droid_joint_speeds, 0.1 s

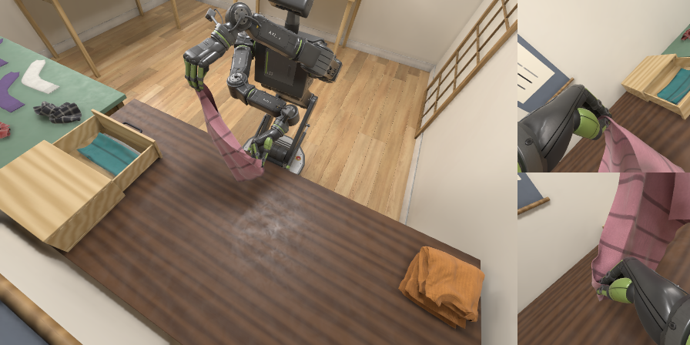R joints 83 -21 -82 59 12 -94 157, 613 185 203, 77 41 -48, 47 -88 0, 0, tips 16 45 125, 22 53 127, 4 47 125, -12 47 122, -28 49 110. L joints 123 3 -84 53 80 -68 36, 619 -62 446, 33 -11 -94, -88 32 -35, 0, tips 14 -40 122, 21 -47 124, 4 -44 124, -13 -46 122, -27 -48 109. Torso joints 314. Base. Camera 1072 392 886, -51 -24 -83, -49 87 5

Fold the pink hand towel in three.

[0.13, -0.04, -0.04, -0.15, 0.30, 0.14, -0.17, 1.00, 0.000, 0.000, 0.000, 0.000, 0.000, 0.000, 0.000, 0.000, 0.000, 0.000, 0.000, 0.000, 0.000, 0.000, 0.000, -0.11, -0.12, 0.00, -0.03, -0.02, 0.12, -0.02, 1.00, 0.000, 0.000, 0.000, 0.000, 0.000, 0.000, 0.000, 0.000, 0.000, 0.000, 0.000, 0.000, 0.000, 0.000, 0.000, -0.008, 0.000, 0.000, 0.00]
